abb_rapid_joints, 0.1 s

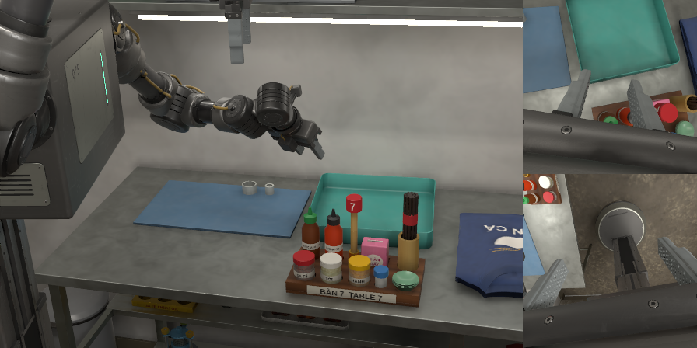R joints 157 -5 -119 99 -37 60 -154, 385 33 657, 0 0 -100, 0 -100 0, 110. L joints 14 47 -30 120 25 -107 65, 480 470 276, 34 54 -77, 85 -53 1, 46. Torso joints 923. Base. Camera 531 -1203 1004, -9 90 -42, 100 8 -5
T_ROB_R: MoveAbsJ [157.2,-4.9,-118.9,98.9,-37.5,60.2,-153.9], vmax, fine, tool0;
T_ROB_R: g_MoveTo 110.0;
T_ROB_L: MoveAbsJ [13.7,46.6,-30.2,119.9,24.5,-106.9,65.0], vmax, fine, tool0;
T_ROB_L: g_MoveTo 45.7;
Set_torso [923.5];
Set_base [0.0,0.0,0.0];

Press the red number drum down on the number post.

Stop;
